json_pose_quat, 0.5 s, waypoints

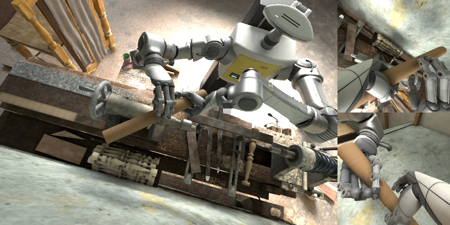R 557 -395 1214, 83 17 -53, 41 47 78, 67, tips 12 10 133, 24 91 135, 6 95 135, -11 93 131. L 480 -364 1190, -27 -95 -13, -49 2 87, 0, tips 18 -47 130, 25 -58 133, 6 -56 132, -11 -58 131. Camera 729 -383 1717, -33 2 -95, -25 96 11
{"right": {"position": [0.557, -0.395, 1.214], "rotation": [0.372, 0.413, 0.772, 0.309], "gripper": 0.067, "thumb": [0.012, 0.010, 0.133], "index": [0.024, 0.091, 0.135], "middle": [0.006, 0.095, 0.135], "ring": [-0.011, 0.093, 0.131]}, "left": {"position": [0.480, -0.364, 1.190], "rotation": [0.656, 0.695, -0.283, 0.073], "gripper": 0.000, "thumb": [0.018, -0.047, 0.130], "index": [0.025, -0.058, 0.133], "middle": [0.006, -0.056, 0.132], "ring": [-0.011, -0.058, 0.131]}}

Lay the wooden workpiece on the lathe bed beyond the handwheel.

{"right": {"position": [0.564, -0.393, 1.209], "gripper": 0.049, "thumb": [0.014, 0.018, 0.134], "index": [0.024, 0.081, 0.135], "middle": [0.006, 0.085, 0.135], "ring": [-0.011, 0.083, 0.131]}, "left": {"position": [0.480, -0.363, 1.190], "rotation": [0.653, 0.698, -0.286, 0.071], "thumb": [0.009, -0.060, 0.125], "index": [0.022, -0.045, 0.127], "middle": [0.006, -0.055, 0.132]}}
